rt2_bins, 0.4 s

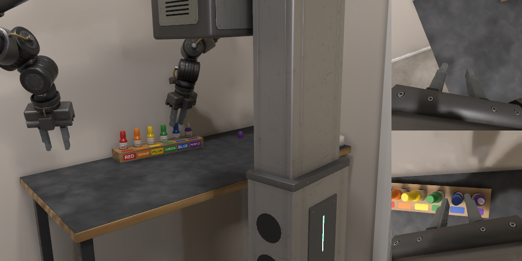R 577 -242 101, 36 2 -93, 6 -100 0, 32. L 450 274 148, 29 -24 -93, -63 -78 0, 38. Base. Camera -593 719 425, 72 -65 -23, -68 -74 -4

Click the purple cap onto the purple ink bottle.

0 119 126 150 128 128 128 180 128 128 128 128 128 128 167 128 128 128
